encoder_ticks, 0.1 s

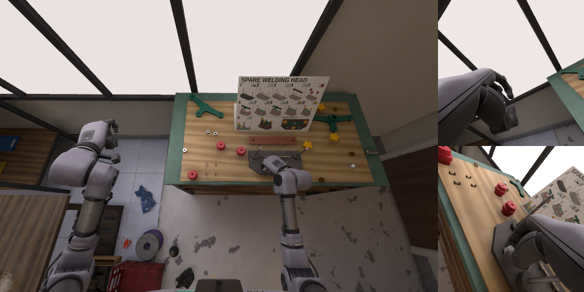R joints -11 4 108 22 -65 -32, 407 -234 44, 1 0 -100, 87 50 1, 7, tips 16 35 124, 21 58 124, 5 57 124, -12 43 56, -28 40 51. L joints -7 33 134 6 -72 34, 471 379 312, 33 7 -94, -92 -19 -34, 4, tips 15 -32 108, 22 -60 109, 5 -44 74, -11 -40 66, -27 -38 59. Torso joints 607. Base. Head 0 69. Camera 217 0 854, 36 0 -93, 0 -100 0
1927,2088,3280,2302,1311,1686,7,16,35,124,21,58,124,5,57,124,-12,43,56,-28,40,51,1972,2425,3568,2118,1233,2432,4,15,-32,108,22,-60,109,5,-44,74,-11,-40,66,-27,-38,59,607,0,0,2048,2050,2829

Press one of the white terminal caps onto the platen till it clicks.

1916,2087,3265,2304,1328,1677,0,20,70,107,20,40,117,5,40,115,-12,43,56,-28,40,51,1967,2432,3571,2120,1234,2438,4,15,-33,108,22,-60,109,5,-44,74,-11,-40,65,-27,-38,59,606,0,0,2048,2050,2829
